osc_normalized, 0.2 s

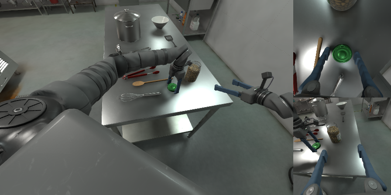R 680 -125 135, 57 68 -47, 77 -64 0, 108. L 630 148 16, 0 0 -100, -61 -79 0, 86. Camera 83 37 617, 51 30 -81, 50 -86 0

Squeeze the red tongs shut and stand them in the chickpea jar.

[0.000, 0.000, 0.000, 0.000, 0.000, 0.000, -0.75, -0.002, 0.007, 0.153, -0.005, -0.005, 0.001, -0.39]
